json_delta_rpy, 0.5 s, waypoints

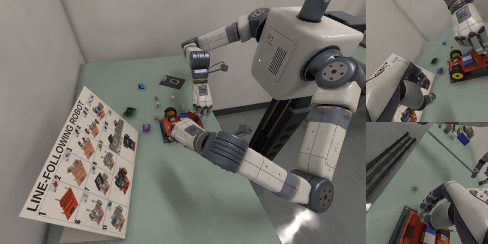R 404 46 115, 1 -1 -100, 8 100 -1, 5, tips 15 35 124, 23 55 126, 6 55 125, -10 42 58, -22 41 52. L 537 210 187, 13 -31 -94, -36 87 -34, 11, tips 15 -29 124, 15 -66 126, 6 -43 75, -10 -40 65, -21 -39 59. Base. Camera 646 549 657, -20 -65 -73, -97 25 4

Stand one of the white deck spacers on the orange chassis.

{"right": {"position": {"x": 31.8, "y": 2.2, "z": 0.8}, "rotation": {"roll": 0.0, "pitch": -0.3, "yaw": -1.2}, "grip": 0.00, "thumb": {"thumb_x": -1.0, "thumb_y": 6.5, "thumb_z": -2.0}, "index": {"index_x": 0.0, "index_y": -4.0, "index_z": -2.0}, "middle": {"middle_x": 0.7, "middle_y": -2.7, "middle_z": -0.9}, "ring": {"ring_x": 0.0, "ring_y": 0.6, "ring_z": -0.1}, "little": {"little_x": 0.3, "little_y": 0.0, "little_z": -0.1}}, "left": {"position": {"x": -0.1, "y": 0.0, "z": 0.1}, "thumb": {"thumb_x": 0.2, "thumb_y": -0.1, "thumb_z": 0.0}, "index": {"index_x": -0.1, "index_y": 0.3, "index_z": 0.0}, "middle": {"middle_x": -0.1, "middle_y": 0.0, "middle_z": 0.1}, "ring": {"ring_x": 0.0, "ring_y": 0.0, "ring_z": 0.2}, "little": {"little_x": 0.4, "little_y": -0.8, "little_z": -0.6}}, "base": {"forward": 0.0, "left": 0.1, "turn_left": 0.0}}
